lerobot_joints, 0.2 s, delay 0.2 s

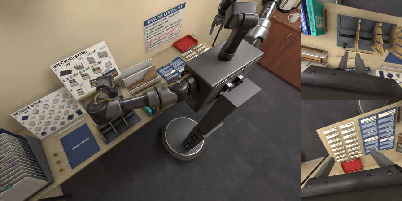R joints -31 125 24 116 -66 21 137, 423 -469 431, 0 0 -100, 0 100 0, 110. L joints 87 77 -105 109 -73 -6 120, 387 519 239, 2 0 -100, 1 100 0, 22. Torso joints 921. Base. Camera -186 563 1184, 42 -25 -87, -55 -83 -3
{"right_j1.pos": -31.2, "right_j2.pos": 125.2, "right_j3.pos": 24.3, "right_j4.pos": 115.6, "right_j5.pos": -66.0, "right_j6.pos": 21.5, "right_j7.pos": 137.1, "right_grip.pos": 100, "left_j1.pos": 87.4, "left_j2.pos": 77.0, "left_j3.pos": -104.9, "left_j4.pos": 108.8, "left_j5.pos": -72.5, "left_j6.pos": -6.5, "left_j7.pos": 120.3, "left_grip.pos": 20, "t1.pos": 920.9, "forward.pos": 0.0, "left.pos": 0.0, "turn_left.pos": 0.0}

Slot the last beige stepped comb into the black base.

{"right_j1.pos": -30.9, "right_j2.pos": 125.2, "right_j3.pos": 24.3, "right_j4.pos": 115.6, "right_j5.pos": -66.2, "right_j6.pos": 21.6, "right_j7.pos": 137.0, "right_grip.pos": 100, "left_j1.pos": 86.8, "left_j2.pos": 64.5, "left_j3.pos": -104.8, "left_j4.pos": 112.7, "left_j5.pos": -71.6, "left_j6.pos": -9.0, "left_j7.pos": 117.7, "left_grip.pos": 20, "t1.pos": 919.8, "forward.pos": 0.0, "left.pos": 0.0, "turn_left.pos": 0.0}
